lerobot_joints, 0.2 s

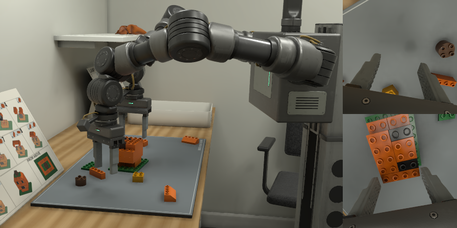R joints 110 -10 -125 73 -58 30 -76, 566 16 892, 0 0 -100, 95 -32 0, 66. L joints 104 20 -127 70 -64 24 1, 636 272 863, 0 0 -100, 65 -76 0, 61. Torso joints 664. Base. Camera 534 1391 1242, -7 -98 -20, -100 6 2
{"right_j1.pos": 109.9, "right_j2.pos": -9.9, "right_j3.pos": -124.9, "right_j4.pos": 72.6, "right_j5.pos": -58.0, "right_j6.pos": 29.7, "right_j7.pos": -76.4, "right_grip.pos": 60, "left_j1.pos": 104.5, "left_j2.pos": 20.4, "left_j3.pos": -126.8, "left_j4.pos": 69.8, "left_j5.pos": -64.3, "left_j6.pos": 23.5, "left_j7.pos": 1.1, "left_grip.pos": 56, "t1.pos": 664.1, "forward.pos": 0.0, "left.pos": 0.0, "turn_left.pos": 0.0}

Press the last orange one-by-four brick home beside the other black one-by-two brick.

{"right_j1.pos": 111.0, "right_j2.pos": -4.7, "right_j3.pos": -124.3, "right_j4.pos": 78.5, "right_j5.pos": -58.2, "right_j6.pos": 27.3, "right_j7.pos": -75.4, "right_grip.pos": 56, "left_j1.pos": 102.3, "left_j2.pos": 14.6, "left_j3.pos": -126.2, "left_j4.pos": 64.2, "left_j5.pos": -64.6, "left_j6.pos": 24.8, "left_j7.pos": 2.2, "left_grip.pos": 56, "t1.pos": 664.1, "forward.pos": 0.0, "left.pos": 0.0, "turn_left.pos": 0.0}
